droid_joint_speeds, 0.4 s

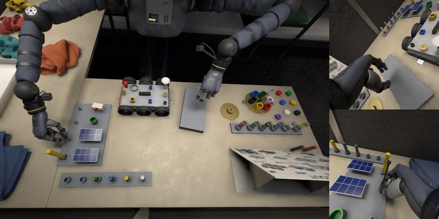R joints 81 60 -98 66 112 -32 12, 672 -408 60, 9 44 -89, 98 -18 1, 2, tips 15 34 124, 16 58 126, 7 44 65, -10 40 58, -21 40 52. L joints 117 64 -124 127 67 -47 47, 479 210 134, 0 -1 -100, -91 42 0, 32, tips 15 -23 124, 24 -70 125, 6 -70 125, -10 -40 66, -21 -39 60. Torso joints 701. Base. Camera 883 -7 744, -46 6 -89, 1 100 6

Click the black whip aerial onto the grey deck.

[0.30, 0.12, -0.20, 0.50, -0.51, 0.00, 0.71, 1.00, 0.000, 0.000, 0.000, 0.000, 0.000, 0.000, 0.000, 0.003, -0.004, 0.000, 0.000, 0.000, -0.001, 0.003, -0.003, 0.00, 0.00, 0.00, 0.00, 0.00, 0.00, 0.00, 0.67, 0.000, 0.000, 0.000, 0.000, 0.000, 0.000, 0.000, 0.000, 0.000, 0.000, 0.000, 0.000, 0.000, 0.000, 0.000, 0.000, 0.000, 0.000, 0.000]
